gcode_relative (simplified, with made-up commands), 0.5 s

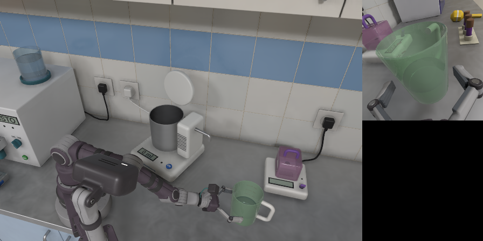R 409 -272 55, 86 -41 -30, -43 -90 0, 92. Camera 0 -638 779, 39 69 -61, 87 -49 0

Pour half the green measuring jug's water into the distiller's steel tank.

G91 G1 X16.6 Y-8.1 Z-7.1
